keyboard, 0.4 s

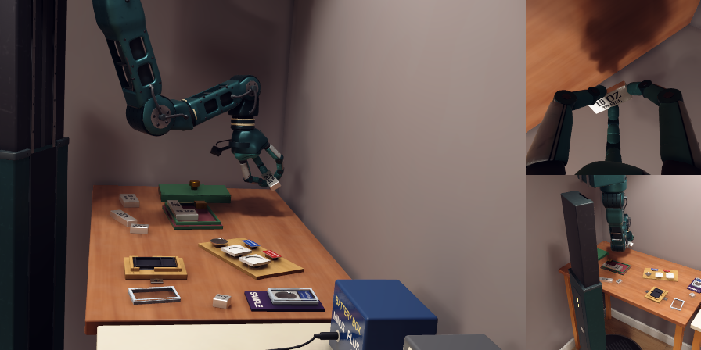R 46 426 1937, 50 79 36, 53 -61 59, 33, tips 0 -21 152, 28 16 151, -19 11 152. Base. Camera 1393, 2 21 98, 100 -7 0

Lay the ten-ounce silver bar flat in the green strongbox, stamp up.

> a28 f4 w33 i15 e30 j20 x15 thumb 0 0 -1 index 1 1 0 middle 0 0 -1
